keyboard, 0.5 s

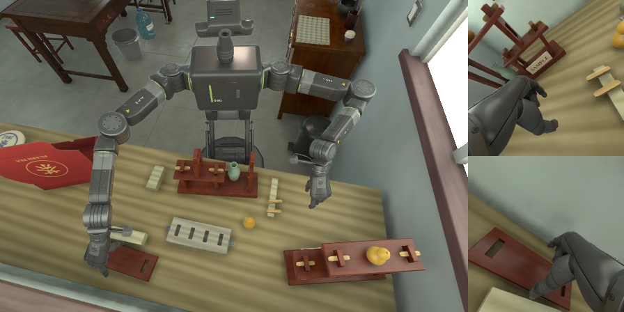R -443 891 96, 0 100 0, -27 -1 -96, 67, tips 15 -10 124, 15 101 125, 6 43 74, -9 40 66, -22 39 60. L 298 868 320, 0 100 0, -3 0 100, 35, tips 15 -12 125, 15 -81 125, 6 -43 74, -10 -40 66, -21 -39 59. Base. Camera 947, -1 86 51, 100 1 0

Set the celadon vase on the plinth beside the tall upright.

R> x1 L> a45 r97 w17 e1 l2
